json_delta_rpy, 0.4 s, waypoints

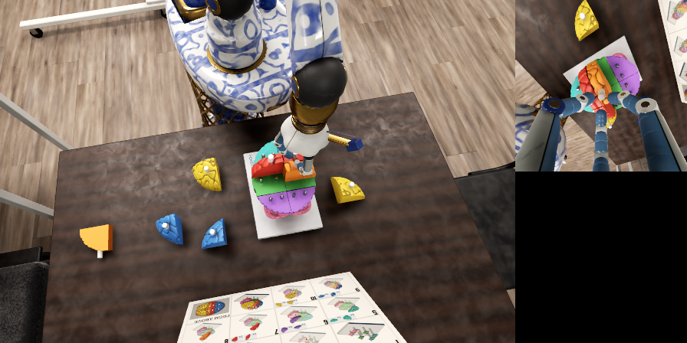R 416 -6 981, -1 0 -100, 25 -97 0, 24, tips 0 -20 146, 17 10 146, -18 10 147. Base. Camera 635 -189 1566, -36 14 -92, 43 90 -3

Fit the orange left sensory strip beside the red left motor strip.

{"arm": {"position": {"x": -0.3, "y": -1.1, "z": 11.8}, "rotation": {"roll": 0.0, "pitch": 0.2, "yaw": 0.0}, "thumb": {"thumb_x": 0.0, "thumb_y": -0.2, "thumb_z": 0.0}, "index": {"index_x": 1.0, "index_y": 0.9, "index_z": 0.5}, "middle": {"middle_x": -0.3, "middle_y": 0.2, "middle_z": 0.0}}, "base": {"forward": 0.1, "left": -0.1, "turn_left": 0.0}}
